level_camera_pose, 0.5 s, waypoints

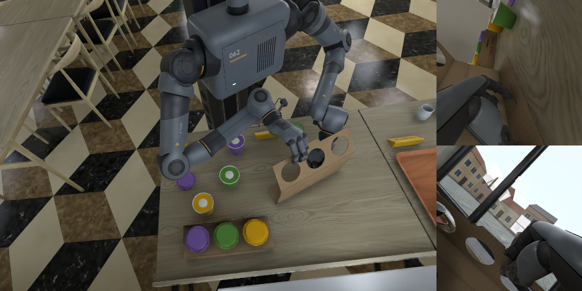R 187 669 374, 28 79 -55, 46 -61 -64, 0, tips 17 38 123, 24 53 125, 6 51 123, -13 49 121. L 286 862 414, 20 89 -41, 84 6 54, 57, tips 17 4 123, 28 -96 125, 6 -44 74, -13 -40 66. Base. Camera 881, -9 83 54, 99 11 0
R547667343528579445546439436000t500500500i500500500m500500500r500500500 L571716354520589459584506554057t500500500i500500500m500500500r500500500 B500500500

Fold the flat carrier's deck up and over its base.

R544669349527580447547441434000t502516494i499490496m500498499r500497499 L572717354520589460584506554058t506501501i500501500
